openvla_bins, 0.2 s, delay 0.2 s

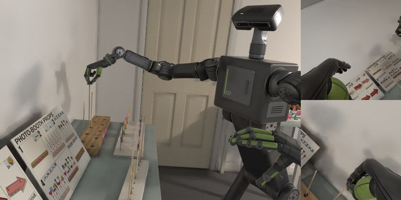R -315 -94 1394, -26 96 6, -91 -22 -34, 0, tips 16 46 121, 16 60 127, 4 50 122, -10 40 66, -22 38 59. L 225 139 603, -78 47 41, 52 86 -1, 96, tips 15 12 123, 21 -106 124, 4 -106 125, -13 -107 122, -28 -104 102. Base. Camera 1371, 8 -97 -24

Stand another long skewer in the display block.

126 140 130 128 128 128 0 128 128 128 128 128 128 128 128 128 128 128 128 128 128 128 128 128 128 128 128 128 255 128 128 128 128 128 128 128 128 128 128 128 128 128 128 128 128 128 128
